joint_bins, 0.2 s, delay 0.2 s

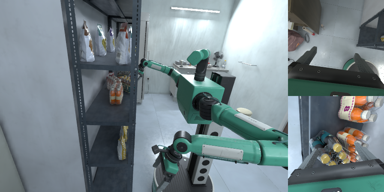R joints 103 91 -85 113 86 -76 -89, 528 -524 1096, 54 3 -84, 78 36 51, 110. L joints 76 109 -82 129 -98 62 -158, 396 531 950, 39 0 -92, -1 -100 -1, 110. Torso joints 595. Base. Camera 515 981 1518, -7 -92 -38, -100 5 6

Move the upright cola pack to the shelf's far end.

126 125 129 116 128 128 109 255 128 129 128 128 128 128 128 255 128 128 128 128
